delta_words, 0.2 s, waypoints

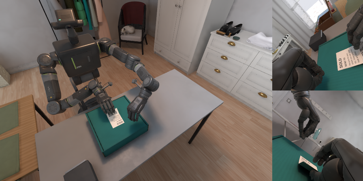R -161 675 488, 39 70 -59, 41 -71 -57, 17, tips 15 30 124, 21 62 126, 4 62 125, -12 62 122, -27 64 110. L -36 644 426, -17 97 -20, 63 26 73, 0, tips 13 -43 122, 22 -51 126, 4 -51 125, -13 -51 122, -28 -52 110. Base. Camera 782, -1 71 71, 100 1 0

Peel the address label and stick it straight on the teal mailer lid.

R left 1 up 2 away 1t499500500i500500500m500500500r500500500l500500500 L right 0t501500500i500502499m500501499r500500500l500500500 B500500500
